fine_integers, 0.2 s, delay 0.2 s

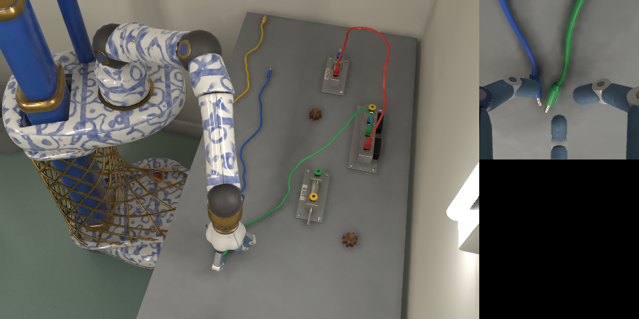R 290 -508 22, 0 1 -100, 53 -85 -1, 38, tips 0 -32 139, 21 12 133, -21 12 132. Base. Camera 250 -1044 1174, 8 57 -82, 99 -13 0
29004,-50790,2230,-30096,-8660,26,3800,0,-3188,13948,2126,1246,13252,-2119,1225,13244,0,0,0

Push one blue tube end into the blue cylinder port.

28913,-50787,3706,-30147,-8666,-23,3357,0,-2544,13325,2062,1217,13324,-2160,1201,13236,16,4,6
